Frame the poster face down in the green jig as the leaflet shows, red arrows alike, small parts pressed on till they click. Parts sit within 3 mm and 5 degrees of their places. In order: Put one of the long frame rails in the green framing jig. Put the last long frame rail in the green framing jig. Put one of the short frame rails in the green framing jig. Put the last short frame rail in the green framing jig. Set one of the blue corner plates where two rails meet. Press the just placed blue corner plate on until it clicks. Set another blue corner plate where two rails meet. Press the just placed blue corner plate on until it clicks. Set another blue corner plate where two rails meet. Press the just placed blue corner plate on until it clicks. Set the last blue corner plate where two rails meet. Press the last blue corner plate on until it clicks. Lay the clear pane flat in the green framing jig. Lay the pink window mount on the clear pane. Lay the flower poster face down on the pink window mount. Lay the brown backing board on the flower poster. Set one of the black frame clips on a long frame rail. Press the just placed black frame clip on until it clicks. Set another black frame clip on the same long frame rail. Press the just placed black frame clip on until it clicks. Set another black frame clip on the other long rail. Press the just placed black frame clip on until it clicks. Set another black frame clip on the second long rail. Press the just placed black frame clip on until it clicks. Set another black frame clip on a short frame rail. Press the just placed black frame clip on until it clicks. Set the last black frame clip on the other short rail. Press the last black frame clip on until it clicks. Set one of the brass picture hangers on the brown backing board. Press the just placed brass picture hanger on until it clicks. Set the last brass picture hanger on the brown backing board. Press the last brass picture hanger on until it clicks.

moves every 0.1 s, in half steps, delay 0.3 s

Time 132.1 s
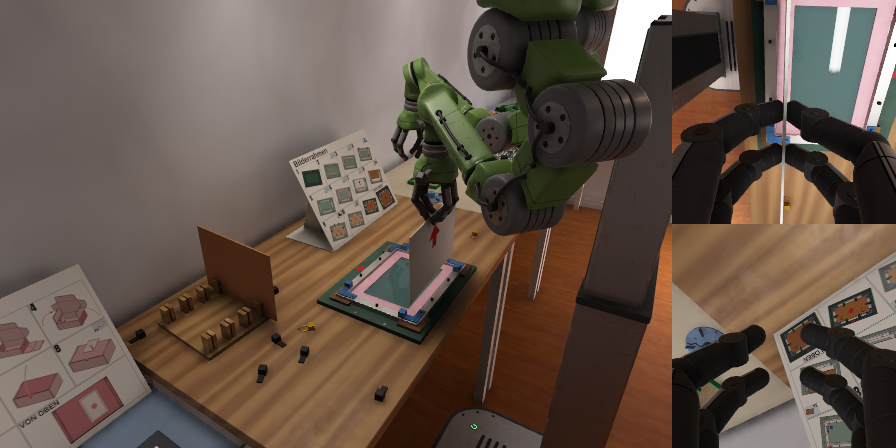C526 R548610592496599516405502467024t518480647i518520647m482520646r482480646e596578528 L547612479504600502418502557000t518506646i518494646m482494646r482506646e565573407

L500502498
L494516501499502496500
L485528503495502491500
L487528506494500491500
L493520505495500493500
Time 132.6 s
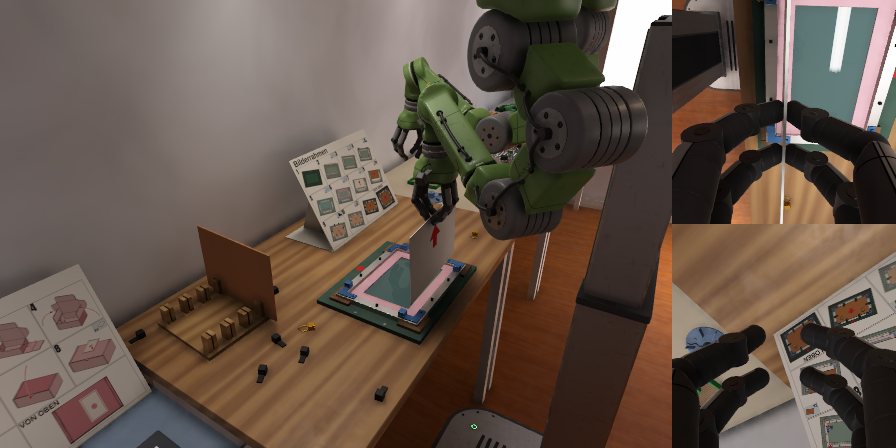C526 R548610592496599516405502467024t518480647i518520647m482520646r482480646e596578528 L547612479505600502418503557000t518506646i518494646m482494646r482506646e565575408

L498512500497500495500
L505506493
L508500489
L508500489500500498500
L504500489498500498500
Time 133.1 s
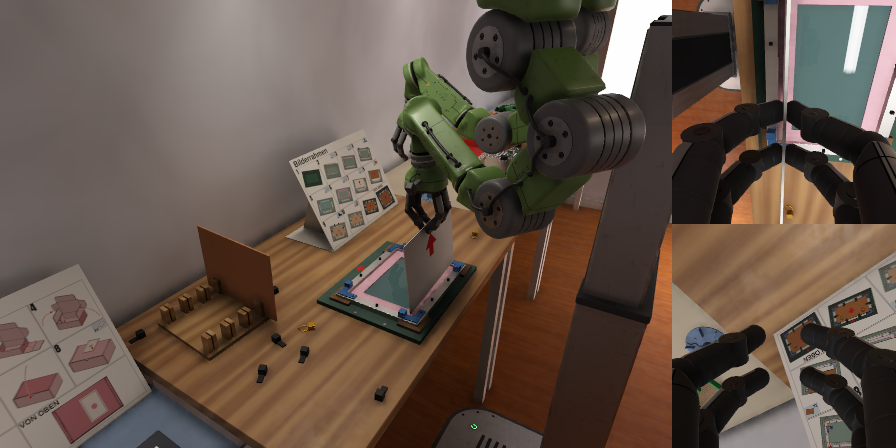C526 R548610593496599516405502467024t518480647i518520647m482520646r482480646e596578528 L544619480512599498418511557000t518506646i518494646m482494646r482506646e564577412

L500500490498500500500
L498504498496500501500
L499508506494500501500
L500510512492502499500
L497510516491502496500
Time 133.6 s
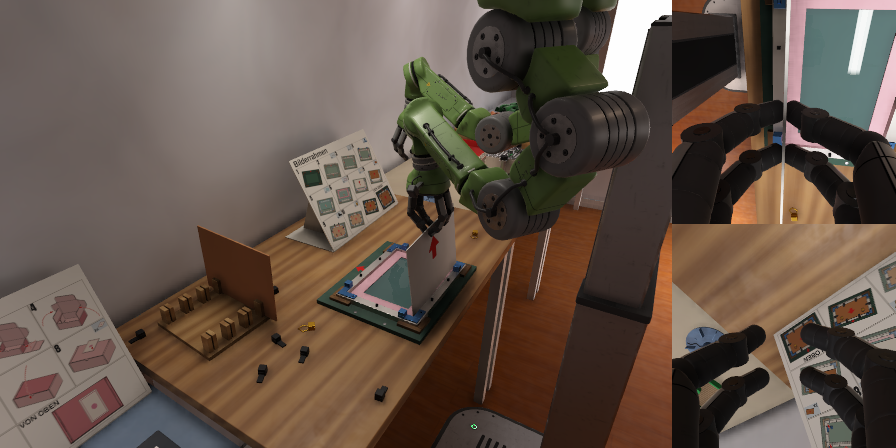C526 R549610592496599516405502467024t518480647i518520647m482520646r482480646e596578528 L545619478513599497419512557000t518506646i518494646m482494646r482506646e565576411

L486510522491500496500
L473510526493500493500t500489494i500516492m500517491r500483491
L465514526495500491500t500496499i500506498m500506498r500494498
L461518528495500491500t500501500i500499500m500499500r500501500e475488550
Re498504500 L461524528494500491500t500501500i500499500r500501500
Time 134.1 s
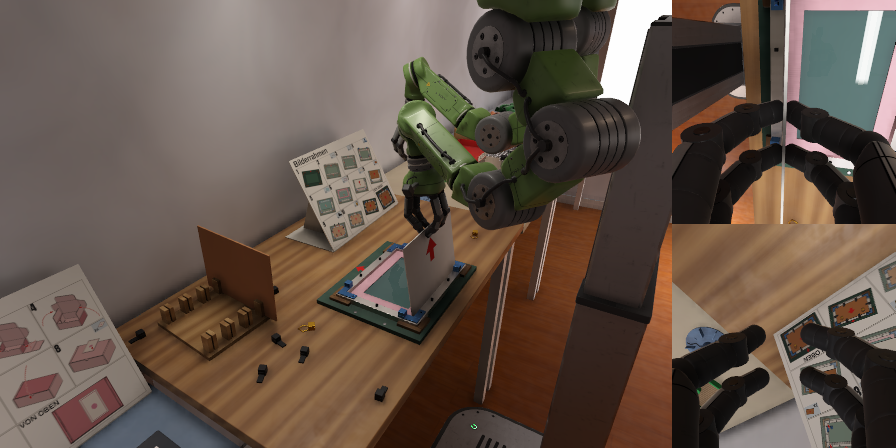C526 R549610592496599516405502467024t518480647i518520647m482520646r482480646e596578528 L544622482515598489419518556000t518506646i518494646m482494646r482506646e562575418

L461528526494500491500t500499499i500501500m500501500r500499499
L463530526494500491500t500499500i500500499m500500499r500499500
L465532524495500493500t500501500i500498500m500498500r500501500e470496545
L468538521t500509500i500490500m500490500r500509500
L473540517t500504499i500495500m500494500r500504499
